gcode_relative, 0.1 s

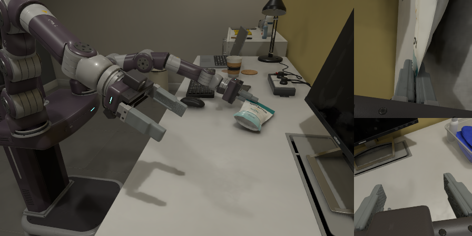R 631 -430 225, 87 -17 -46, -21 -98 -3, 94. L 847 138 43, 91 -25 -34, -33 10 -94, 6. Camera 740 -862 448, -19 88 -44, 98 20 -3

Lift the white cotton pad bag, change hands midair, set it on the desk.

T2 G91 G1 X-4.7 Y-2.9 Z13.1 A0.0 B0.0 C0.0 S0.0
